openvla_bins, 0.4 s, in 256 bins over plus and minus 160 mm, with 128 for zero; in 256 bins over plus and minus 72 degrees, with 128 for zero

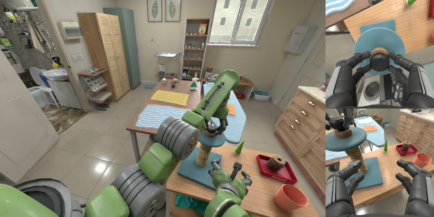R 269 255 492, 50 2 87, 82 32 -48, 80, tips 19 -48 147, 18 48 146, -18 48 146, -18 -48 146. L 249 102 615, 0 83 56, 81 33 -49, 41, tips 19 28 147, 18 -29 147, -18 -29 147, -18 29 146. Camera 758, 0 -83 -56

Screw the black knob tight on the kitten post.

128 128 128 128 128 128 161 128 128 128 128 128 128 128 128 128 128 128 128 128 128 129 128 125 126 83 128 128 128 128 128 128 128 128 128 128 128 128
